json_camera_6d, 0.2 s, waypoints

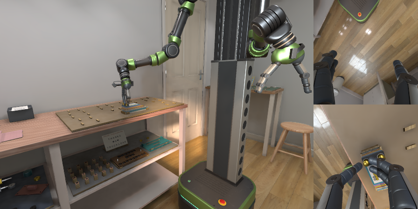R -189 -15 1015, 2 97 23, -42 -20 88, 14, tips 0 -16 145, 12 15 147, -12 15 147. L 443 -55 559, 3 98 22, 97 3 -25, 126, tips 0 75 145, 12 -74 147, -12 -74 147. Base. Camera 295, -3 -97 -22
{"right": {"position": [-0.189, -0.015, 1.015], "rotation": [-0.906, 0.111, -0.408, -0.422, -0.198, 0.885], "gripper": 0.014, "thumb": [0.000, -0.016, 0.145], "index": [0.012, 0.015, 0.147], "middle": [-0.012, 0.015, 0.147]}, "left": {"position": [0.443, -0.055, 0.559], "rotation": [0.246, -0.220, 0.944, 0.969, 0.028, -0.245], "gripper": 0.126, "thumb": [0.000, 0.075, 0.145], "index": [0.012, -0.074, 0.147], "middle": [-0.012, -0.074, 0.147]}, "base": [0.000, 0.000, 0.000]}

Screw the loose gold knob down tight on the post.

{"right": {"position": [-0.189, -0.014, 1.016], "rotation": [-0.636, 0.188, -0.748, -0.771, -0.118, 0.626], "gripper": 0.014, "thumb": [0.000, -0.016, 0.145], "index": [0.012, 0.015, 0.147], "middle": [-0.012, 0.015, 0.147]}, "left": {"position": [0.443, -0.054, 0.559], "rotation": [0.246, -0.220, 0.944, 0.969, 0.028, -0.245], "gripper": 0.126, "thumb": [0.000, 0.075, 0.145], "index": [0.012, -0.074, 0.147], "middle": [-0.012, -0.074, 0.147]}, "base": [0.000, 0.000, 0.000]}
